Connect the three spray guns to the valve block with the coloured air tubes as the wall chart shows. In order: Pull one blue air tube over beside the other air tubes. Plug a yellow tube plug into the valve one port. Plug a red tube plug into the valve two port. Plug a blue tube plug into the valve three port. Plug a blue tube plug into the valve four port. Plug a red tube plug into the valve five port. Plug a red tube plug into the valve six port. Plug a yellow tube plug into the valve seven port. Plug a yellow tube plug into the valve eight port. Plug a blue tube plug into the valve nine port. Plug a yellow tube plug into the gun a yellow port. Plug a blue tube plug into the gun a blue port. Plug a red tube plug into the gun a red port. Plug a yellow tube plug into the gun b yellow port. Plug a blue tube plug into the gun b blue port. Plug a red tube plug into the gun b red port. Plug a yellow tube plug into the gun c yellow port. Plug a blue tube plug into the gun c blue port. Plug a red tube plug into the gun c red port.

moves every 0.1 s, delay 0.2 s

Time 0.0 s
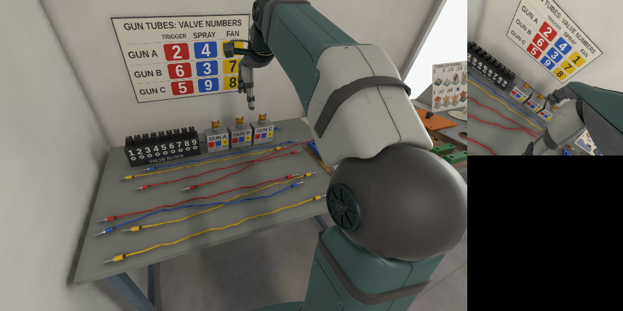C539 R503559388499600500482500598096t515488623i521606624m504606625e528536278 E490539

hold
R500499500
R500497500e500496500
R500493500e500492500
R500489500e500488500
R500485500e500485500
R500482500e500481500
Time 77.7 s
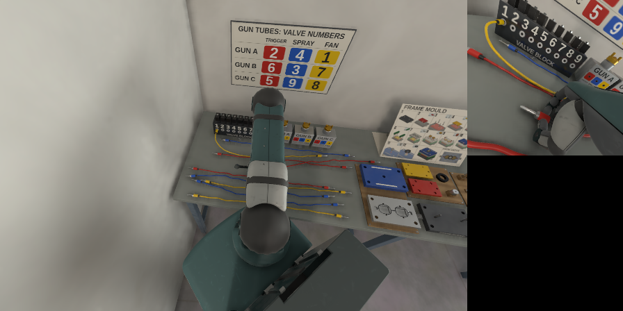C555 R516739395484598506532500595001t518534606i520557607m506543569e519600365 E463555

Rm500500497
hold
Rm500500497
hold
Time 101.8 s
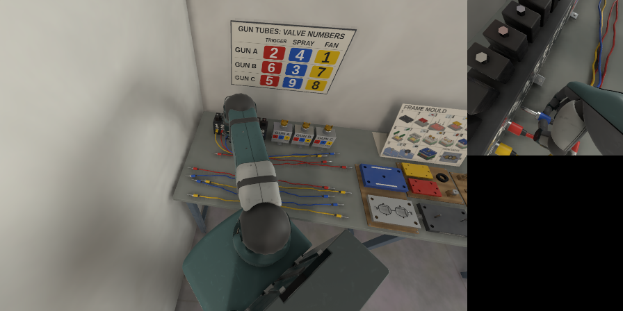C555 R482728441443573538571567478001t517534606i519557608m506545563e498606365 E463555

hold
hold
hold
hold
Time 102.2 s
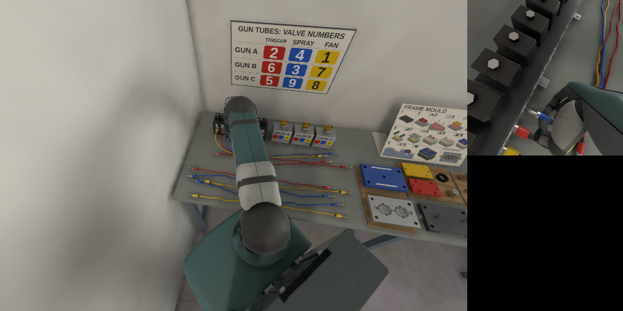C555 R482728443443573538571567478001t518534606i519557608m506545563e498608365 E463555

Rt503522486i504481487
R501499503t504527480i506476481
R501499505t504528479i506475480
R501500506i506474480
R501499507
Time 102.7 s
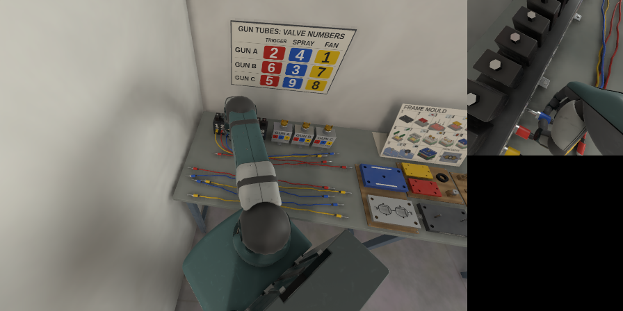C555 R482728444443573537572566478001t518535606i519557608m506545563e498609365 E463555

R500498510
R500498514
R500498514
R500496514
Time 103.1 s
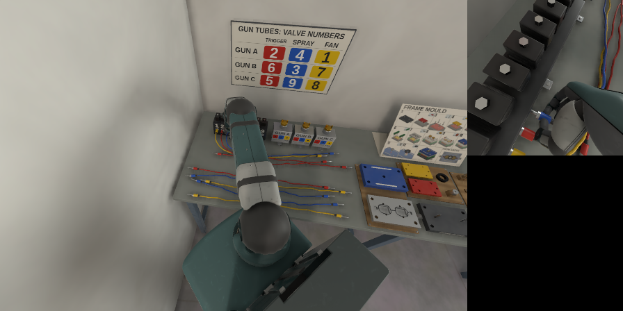C555 R482728447443574537572566478000t517536606i518557608m506545563e499612366 E463555

R500496516t506526480i507473478
R500497516
R500497513
hold
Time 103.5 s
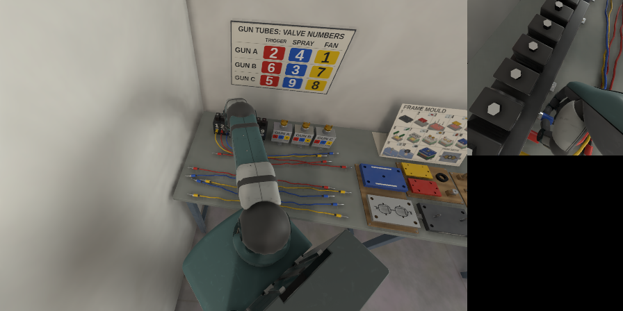C555 R483728450444574537571566477000t514537605i518558608m506545563e499615366 E463555

hold
R499498504
R499499501
R500500498
